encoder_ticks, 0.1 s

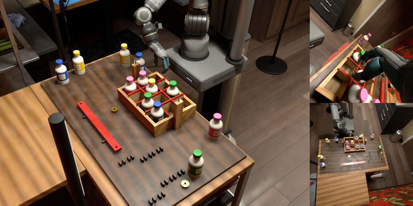R joints -47 -6 -45 127 38 62 -107, 342 112 164, 0 0 -100, -1 100 0, 37, tips 12 14 105, 20 64 105, 5 64 106. Torso joints 524. Base. Camera 992 979 977, -43 -59 -68, -81 58 0
1509,1976,1539,3487,2476,2754,830,37,12,14,105,20,64,105,5,64,106,524,0,0,2048

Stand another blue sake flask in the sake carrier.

1587,1994,1450,3477,2440,2844,706,37,12,14,105,20,64,105,5,64,106,524,0,0,2048
